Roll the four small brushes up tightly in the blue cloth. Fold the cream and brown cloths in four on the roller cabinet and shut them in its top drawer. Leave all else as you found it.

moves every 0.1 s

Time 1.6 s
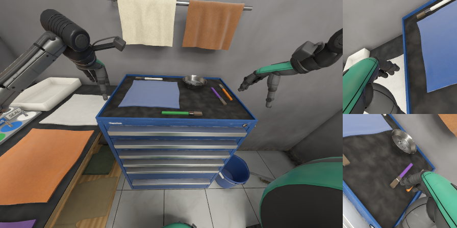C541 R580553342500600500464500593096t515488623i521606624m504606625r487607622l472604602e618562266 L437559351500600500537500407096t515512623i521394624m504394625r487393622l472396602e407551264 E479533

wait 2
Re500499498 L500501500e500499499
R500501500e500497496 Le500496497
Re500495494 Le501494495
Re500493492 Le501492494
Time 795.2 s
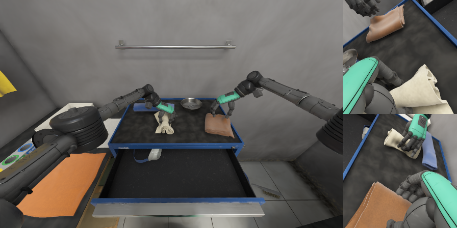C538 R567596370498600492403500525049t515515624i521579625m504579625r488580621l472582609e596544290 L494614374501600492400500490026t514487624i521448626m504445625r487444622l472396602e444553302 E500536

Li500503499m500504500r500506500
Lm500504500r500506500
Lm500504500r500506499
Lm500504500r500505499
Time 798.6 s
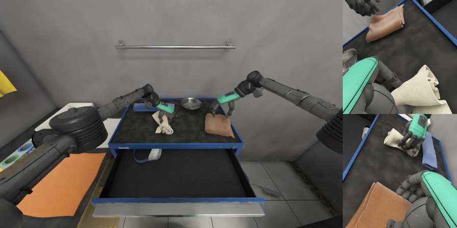C538 R567596370498600492403500525049t515515624i521579625m504579625r488580621l472582609e596544290 L494614374501600492400500490016t515482624i520451625m503452625r487452622l472397603e443553302 E500536

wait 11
L500500500
hold
L500498500
L500497499
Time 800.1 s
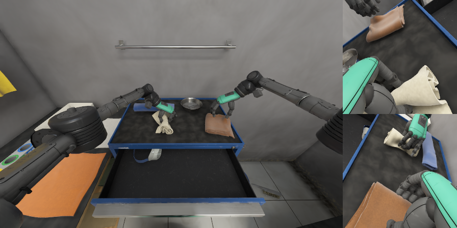C538 R567596370498600492403500525049t515515624i521579625m504579625r488580621l472582609e596544290 L494614374501600491400500490015t515482624i520451625m503452625r487452622l472397603e443553302 E500536

L500495499
L500494499
L501493499500501500500
L500494500
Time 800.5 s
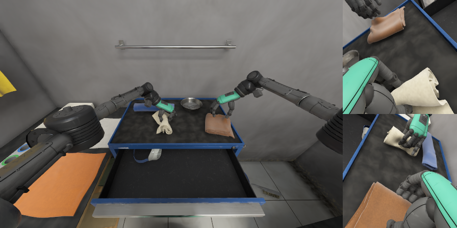C538 R567596370498600492403500525049t515515624i521579625m504579625r488580621l472582609e596544290 L494611374501600491400500490015t515482624i520451625m503452625r487452622l472397603e441552302 E500536

L500493499
L500493499
L500492498
L501491496
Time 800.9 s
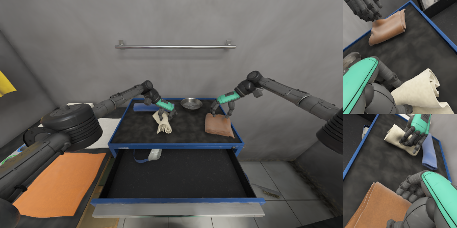C538 R567596370498600492403500525049t515515624i521579625m504579625r488580621l472582609e596544290 L494609373501600492400500491015t515482624i520451625m503452625r487452622l472397603e440551302 E500536

L501490496
L501490496499501501500
L500490496
L501490495
